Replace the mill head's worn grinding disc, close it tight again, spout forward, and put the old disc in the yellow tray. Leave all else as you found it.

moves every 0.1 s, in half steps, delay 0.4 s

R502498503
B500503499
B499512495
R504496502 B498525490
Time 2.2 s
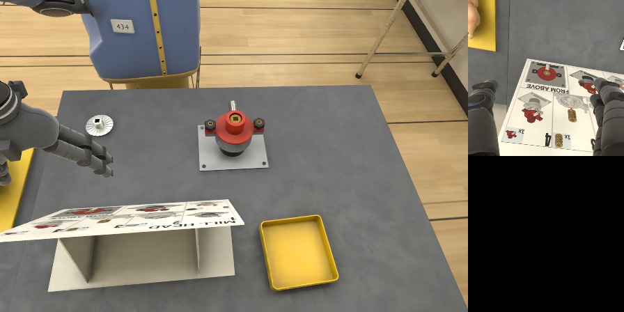C559 R425632314499600501598501520153t500408677i515590678m485590678e332544372

B497537485
B496547480
B495555477
B495562475
B495566473
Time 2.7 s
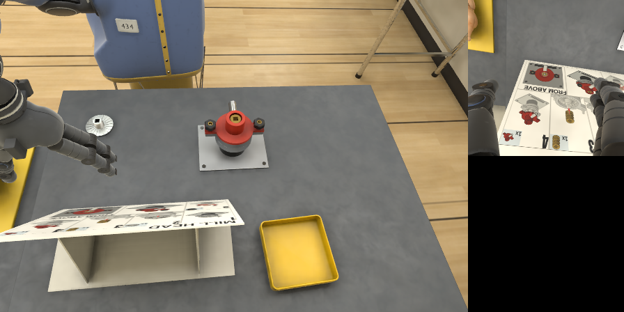C559 R428632316500600501598500518153t500408677i515590678m485590678e336544374

B495567473
B495565474
B495561475
B496554478
B497545482
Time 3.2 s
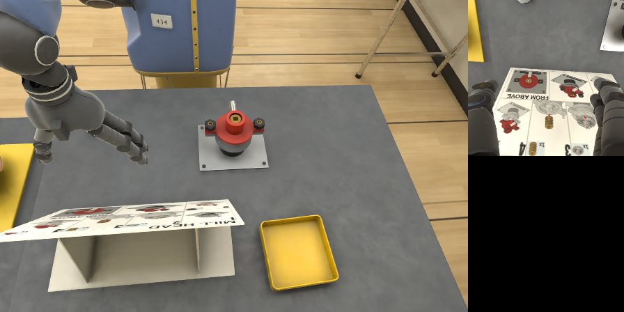C559 R442632325499600501600500509153t500408677i515590678m485590678e354544390

B497534486
B498523491
hold
hold
hold
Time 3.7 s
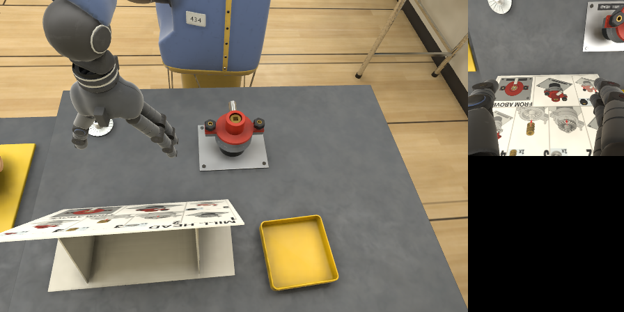C559 R456632332499600501600501502153t500408677i515590678m485590678e374544405

hold
hold
hold
hold
hold
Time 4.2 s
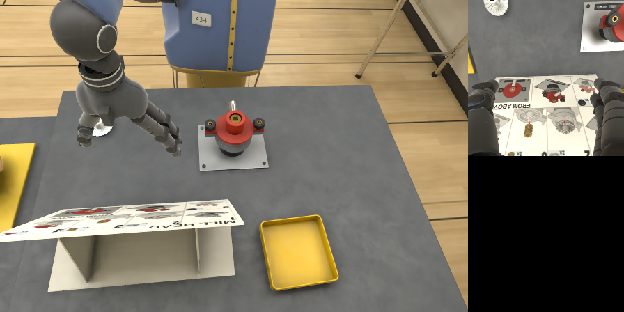C559 R457632332500600501600500500153t500408677i515590678m485590678e378544407

R506498506498486501500t500504500i500496500m500496500e503488510
R512500512497474499500t500512500i500488500m500488500e510472524
R518500515497468499500e515466530
R519502517499468498500t500510499i500490499m500490499e518468527
R520504518500468500500t500507499i500490499m500490499e512480516
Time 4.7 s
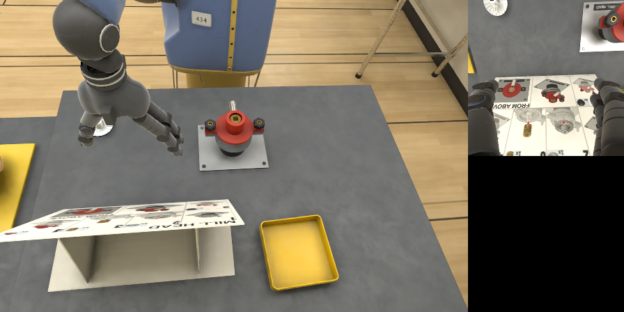C559 R458632333499600501600501504153t500409677i515589678m485589678e379543408

R522504522500468500500t500507500i500489500m500489500e504492507
R526506524500470500500t500506500i500488500m500488500e503498501
R528506528500468500500t500507500i500487500m500487500e503498501
R532506530500468500500t500507500i500488500m500488500e503498501
R532506530500468500500t500508500i500488500m500488500e504498500
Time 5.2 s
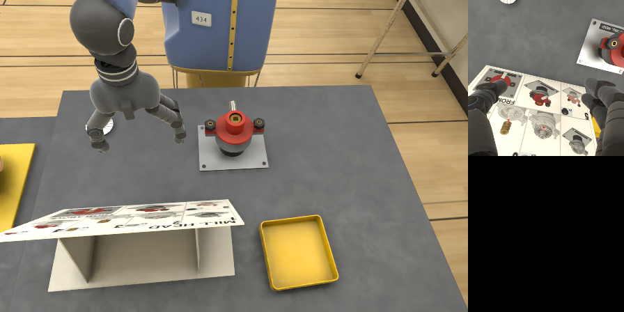C559 R462634336500600500595500530125t500424676i515572678m485572678e382536414

R533506529500468500500t500508500i500488500m500488500e504498500
R533508529500470500500t500509500i500488500m500488500e504498500
R532508530500470500500t500509500i500488500m500488500
R532506530500468500500t500510500i500488500m500488500
R533508532500468500500t500510500i500488500m500488500
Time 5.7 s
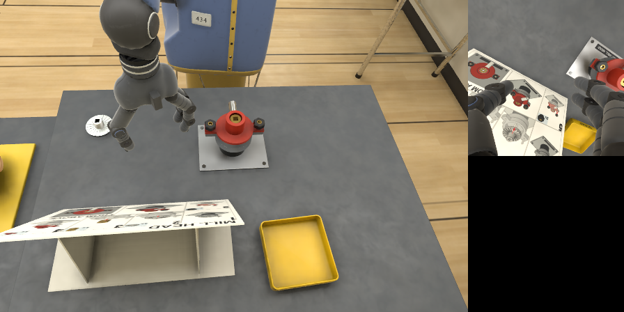C559 R470636344500600500581500559093t500436677i515552678m485552678e385534415

R533508532500468500500t500511500i500488500m500488500
R532508530502468499500t500512500i500489500m500489500e499510487
R533506529501468497500t500512500i500495500m500495500
R531508528500468500500t500512500i500496500m500496500
R532506530500468500500t500512500
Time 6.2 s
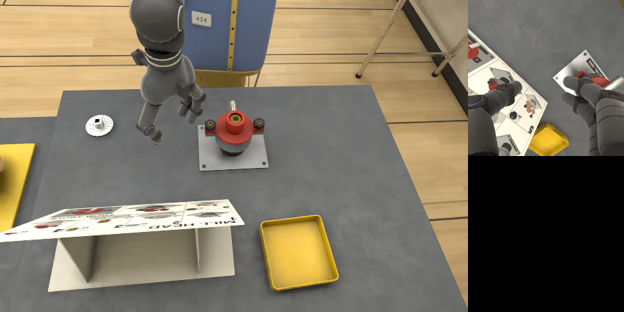C559 R477639351499600500563501578064t500450677i515536678m485536678e387533415

R532506530500470500500t500503499i500496499m500496499
R530506527500470500500t500513496i500487497m500487497
R527506526500468500500t500503500i500499500m500499500
R526506524502468499500t500512497i500494498m500494498
R522504522502468499500t500498502i500506502m500506502e509496499
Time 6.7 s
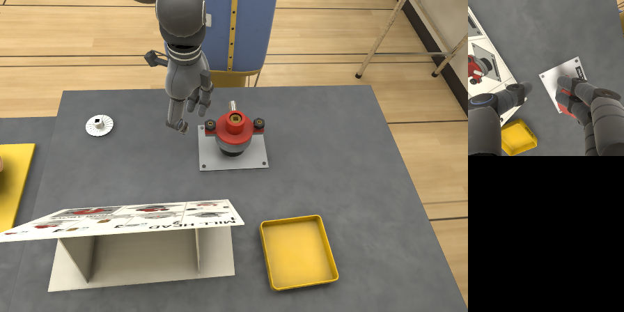C559 R485641358500600500538500593037t500468677i515527678m485527678e390533413

R520504518500468500500e508494502
R517502518500468500500e508496502
R516502516500468500500e505498501
R515502514500468500500e504498500
R514502512500470500500i500501500m500501500e504496500
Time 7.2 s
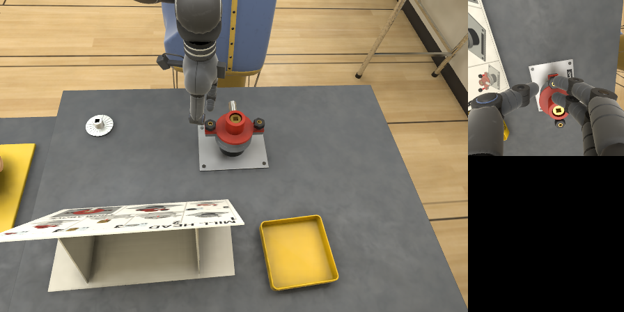C559 R491643364500600500509500600025t500476675i515522677m485522677e393531413

R511502510500470500500e503496501
R510500508500470500500e501498502
R506500506500480500500e498500501
hold
hold
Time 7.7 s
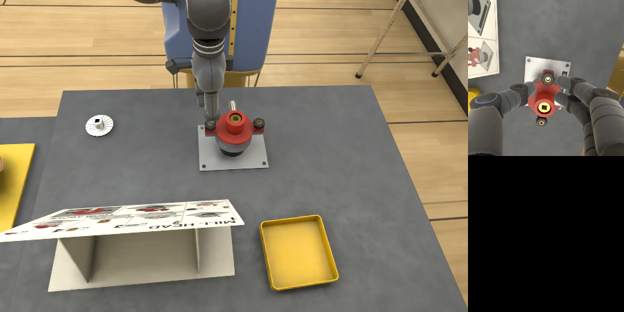C559 R495644367500600500481500598031t500472677i515526678m485526678e396530414

hold
hold
R504496502
R505496504
R505496504
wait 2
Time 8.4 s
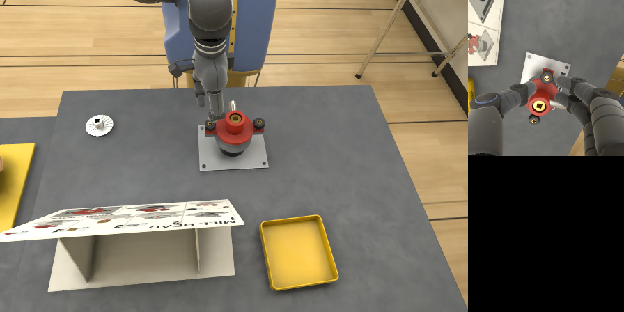C559 R496644367500600500469500595032t500472677i515526678m485526678e397529414

R502518503
R502538503
R502554503
R501558502e498526469
R502552503e498522473
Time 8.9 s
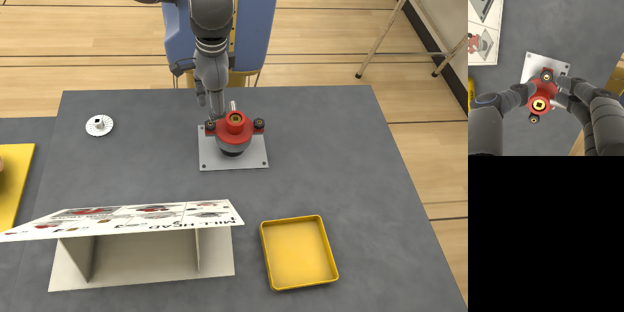C559 R496644368500600500469500595032t500472677i515526678m485526678e397529414

R503538501499502498500e498518478
R507518489
R506504478
R487498478
R465498488
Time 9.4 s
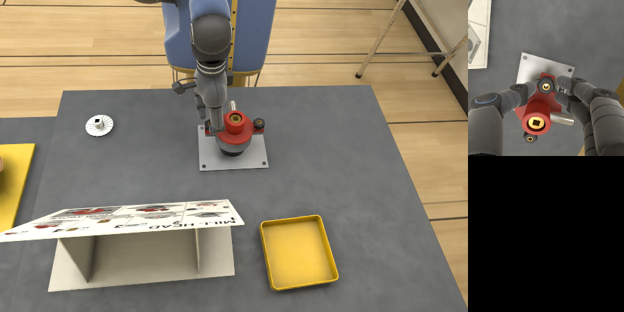C559 R496658368500600500469500595032t500472677i515526678m485526678e398534408

R458498520i500496499m500493498
R473500548i500499500m500490498e467496522
R510498545e500492512
R541496527m500499500
R557498522501498502500m500501500
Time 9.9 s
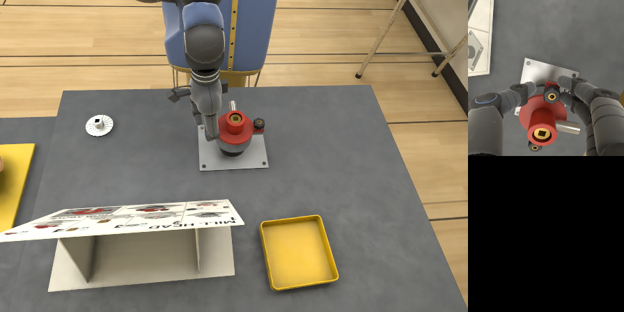C559 R492660365501600501470500596036t500472677i515527678m485533679e395536406

R556500525t500510498
R542498496t500512497
R524498458t500510498
R494498450t500501500e502508487
R467500468t500498501e476506503
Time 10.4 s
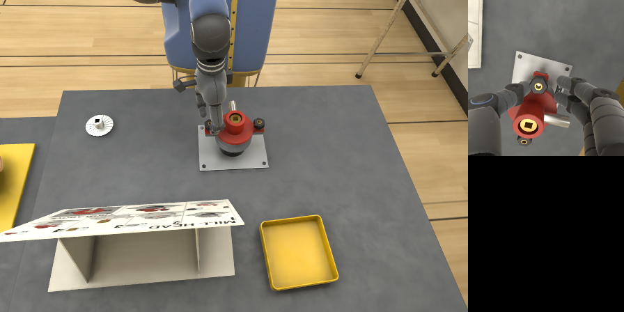C559 R498660372500600499470501596039t500464678i515527678m485526678e397534407

R451498480i500491498e459506513
R450500490i500489497e457508514
R458498520t500499500e457502518
R476498549i500499500m500491499e464498521
R510496545i500501501m500495499e495496508
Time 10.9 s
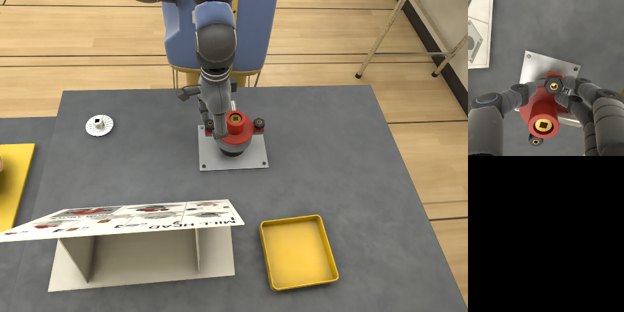C559 R497660365500600501470500595035t500473676i515533680m485528678e400535405

R540496525i500502501m500499500e529496490
R557498522e541496483
R556500528t500509498e538498485
R542500496t500511498e533504481
R523498456t500510498e526508478
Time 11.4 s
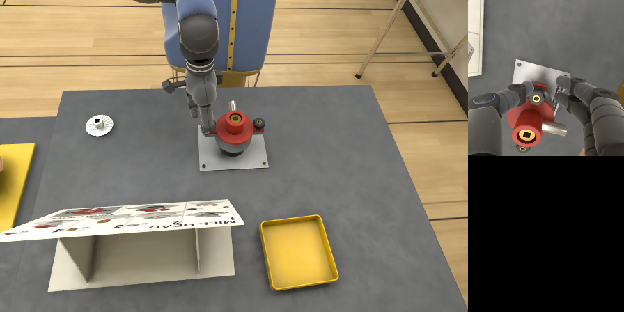C559 R491660371501600499470501596038t500466678i515526678m485526678e392535409

R496498449t500502500
R467500468t500499500
R452500482t500497500i500491498
R450500490t500498500i500489498
R458498520e459500522
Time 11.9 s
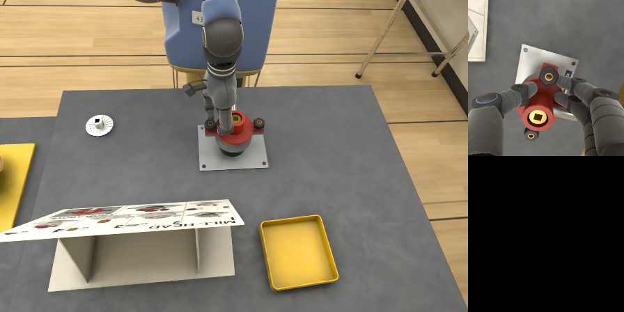C559 R501660368500600500470500595032t500475676i515531679m485526678e402534405

R476498549i500499500m500491498e466494525
R509496548i500501500e496494509
R540496525m500499499e527496491
R557500522m500501500e541496483
R557500527t500510498m500501500e538498482
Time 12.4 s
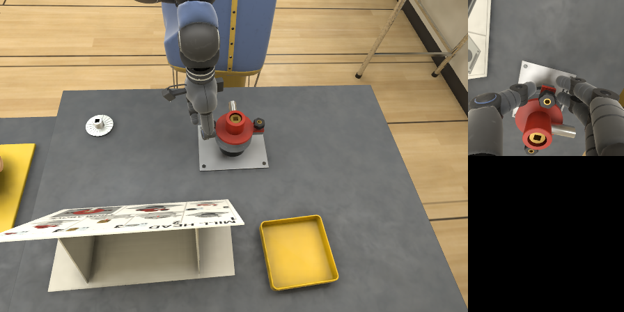C559 R490660367501600500470500595032t500472676i515525678m485529679e394536407

R542498496t500512498e533504481
R523498456t500510498e526510478
R494500450t500501500e502510487
R467500468t500498500
R451498480t500497501i500492499
